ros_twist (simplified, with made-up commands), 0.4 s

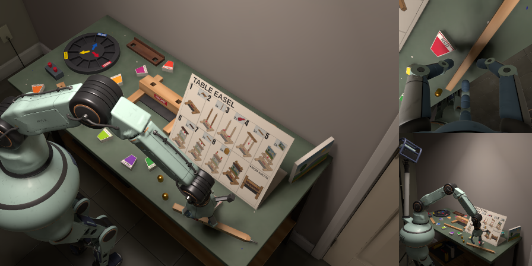R 243 -530 62, 14 2 -99, -94 -31 -14, 51, tips 0 -34 146, 28 16 147, -29 17 146. Base. Camera -184 -900 1304, 43 39 -81, 67 -75 0

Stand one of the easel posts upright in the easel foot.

twist: {linear: {x: -0.009, y: -0.017, z: -0.020}, angular: {x: 0.05, y: -0.02, z: -0.06}}
gripper: {position: 0.051}
thumb: {thumb_x: 0.000, thumb_y: 0.000, thumb_z: 0.000}
index: {index_x: 0.000, index_y: 0.000, index_z: 0.000}
middle: {middle_x: 0.000, middle_y: 0.000, middle_z: 0.000}
cmd_vel: {linear: {x: 0.000, y: 0.000}, angular: {z: 0.000}}
